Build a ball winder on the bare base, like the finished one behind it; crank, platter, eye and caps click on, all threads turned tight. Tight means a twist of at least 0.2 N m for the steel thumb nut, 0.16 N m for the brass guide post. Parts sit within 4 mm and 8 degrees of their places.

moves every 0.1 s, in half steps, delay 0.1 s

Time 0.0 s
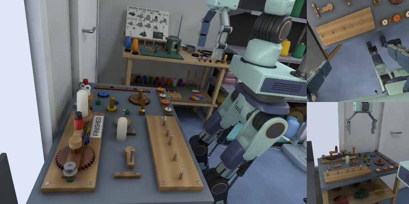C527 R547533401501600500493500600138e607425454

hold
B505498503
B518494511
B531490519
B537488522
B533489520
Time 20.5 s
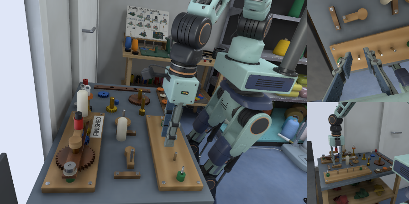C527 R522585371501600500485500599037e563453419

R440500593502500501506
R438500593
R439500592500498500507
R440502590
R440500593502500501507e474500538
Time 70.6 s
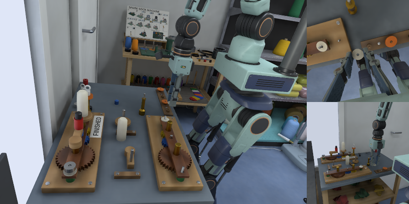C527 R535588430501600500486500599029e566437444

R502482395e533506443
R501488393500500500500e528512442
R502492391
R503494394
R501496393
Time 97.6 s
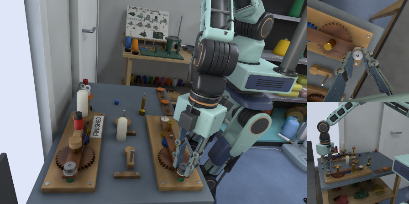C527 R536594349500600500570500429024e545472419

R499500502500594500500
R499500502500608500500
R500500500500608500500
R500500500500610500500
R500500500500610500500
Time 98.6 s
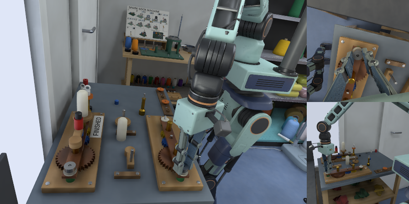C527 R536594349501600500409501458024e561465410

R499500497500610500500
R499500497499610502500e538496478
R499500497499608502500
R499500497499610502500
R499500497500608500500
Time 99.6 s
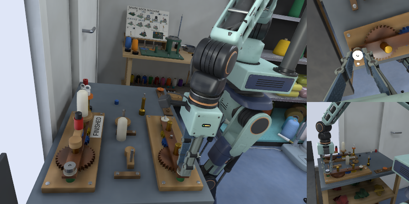C527 R536594349501600501510499600024e579466399

R500500500500608500500e540512479
R500500500502608501500
R500500500502610501500
R502500501502610501500
R502500501502602501510
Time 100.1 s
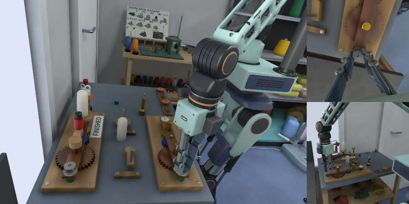C527 R536594349501600500591499541024e588469394

R502500501502560501500
R502500501500520500500
hold
R500500500500492500500
R500500500500452500500
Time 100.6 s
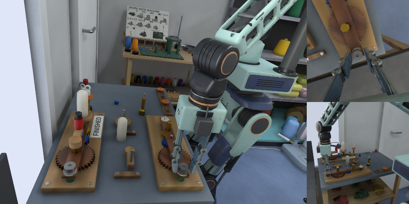C527 R536594349501600500600499505035e590470393

R500500500500412500500
R499500502500394500500
R499500502500394500500
R500498500500392500500
R500498500500392500500
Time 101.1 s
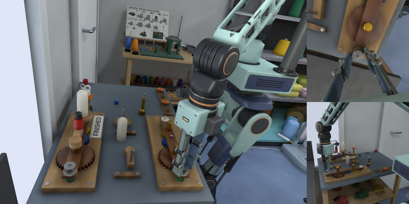C527 R536594349500600501561499579035e582467397

R500500500500394500500
R500500500500392500500
R498500499500392500500
R498500499501394498500
R500500500501394498500
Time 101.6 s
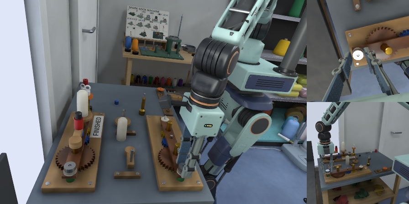C527 R536594349500600501464499593035e573465402

R499500502500394500500
R500500500500392500500
R500500500500394500500e473500515
R500500500500392500500
R500500500500392500500
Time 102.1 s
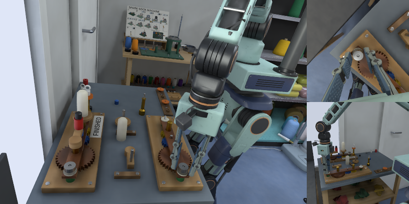C527 R536594349500600501401500517035e565464407

R499500502501392498500
R499500502501394498500
R500500500500394500500
R500500500500394500500
R500500500500394500500
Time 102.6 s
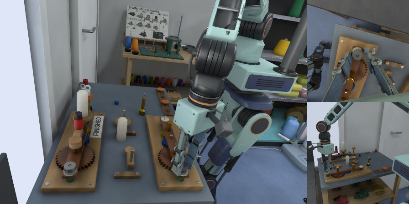C527 R536593349500600501436501424035e556466413

R498500499500394500500
R500502500500394500500
R500502500500394500500
R499500502500392500500
R499500502500394500500
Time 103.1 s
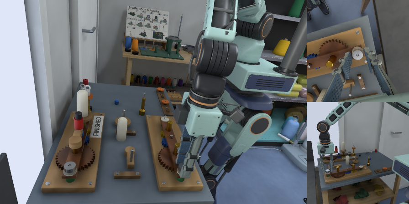C527 R536594349500600501532501405035e548470418

R500500500500394500500
R500502500501398498500
R500502500500436500500
R500502500500480500500
hold
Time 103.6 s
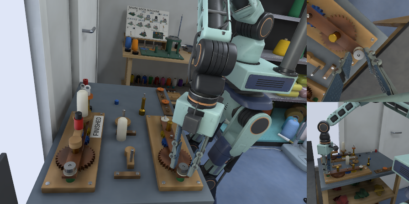C527 R536594349500600500590500456035e543474421

hold
hold
R500500500500500500478
hold
hold
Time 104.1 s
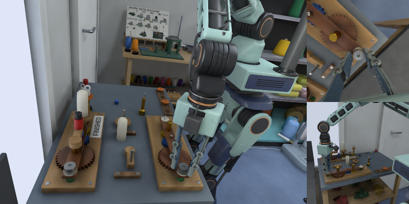C527 R537594349501600501590500457024e543474421

hold
hold
hold
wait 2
R497498501500546500500
R497498501500590500500
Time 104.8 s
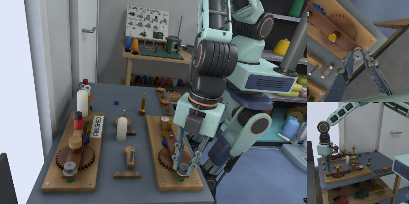C527 R537594349501600501584500445023e543473420

R497498501500606500500
R497498501500604500500
R497498501499576502500
R500498500499550502500
R498498499500538500500
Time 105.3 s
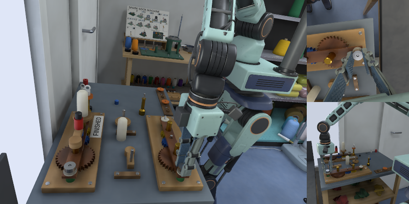C527 R536594349501600500520500402023e549470417

R498498499500536500500
R498498499500536500500
R500498500500538500500
R500498500500564500500e527486485
R500498500500592500500
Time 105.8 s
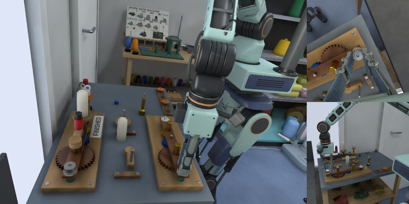C527 R536594349501600500477501403023e553468414

R500498500502604501500
R500498500502604501500
R501498498502606501500
R501498498500604500500
R499498497500606500500
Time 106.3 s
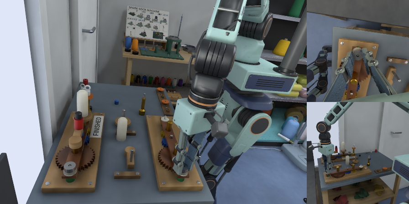C527 R536594349501600501405501468023e561465409

R499498497500604500500
R499498497500604500500
R499498497500606500500
R499498497500604500500
R499498497500602500500
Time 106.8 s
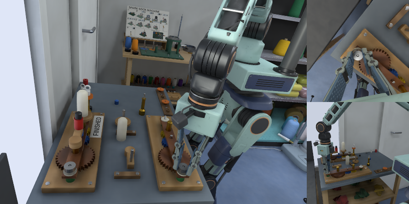C527 R536594349501600501422500562023e569465404

R499498497499576502500
R499498497499548502500
R499498497500536500500
R499498497500534500500
R499498497500534500500
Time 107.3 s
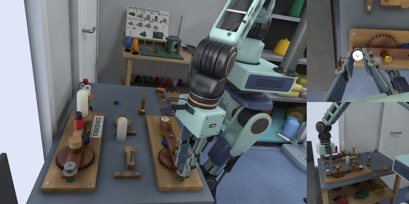C527 R536594349501600501464500593023e574465402

R501498498500534500500
R501498498500538500500
R501498498500542500500
R501498498502544501500
R501498498502546501500
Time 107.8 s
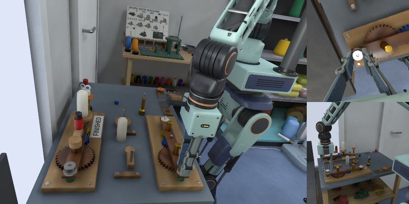C527 R536594349501600501501499600023e577465400

R500498500500546500500
R500498500500546500500
R500498500500544500500
R501498498500544500500
R501498498500544500500
